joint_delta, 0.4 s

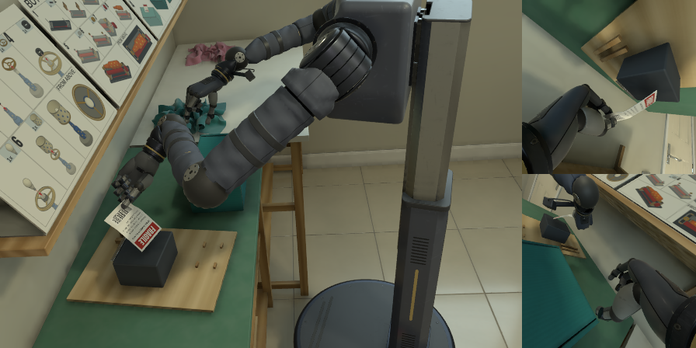R joints 48 46 -68 97 -93 24 151, 560 -83 172, 22 36 -91, 48 77 42, 40, tips 15 9 124, 15 84 126, 6 44 74, -10 41 66, -21 39 59. L joints 48 32 -68 89 1 -108 -22, 552 336 175, -2 99 -12, -67 8 74, 0, tips 15 -39 124, 17 -51 125, 6 -44 67, -10 -41 60, -21 -40 55. Torso joints 825. Base. Camera -121 1063 881, 32 -75 -58, -94 -33 -9

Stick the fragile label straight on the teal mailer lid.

R500500500499501500498501t500500500i500500500m500500500r500500500l500500500 L482583466691488526442500t501492497i501507498m500500496r499498496l500499498 B500500500
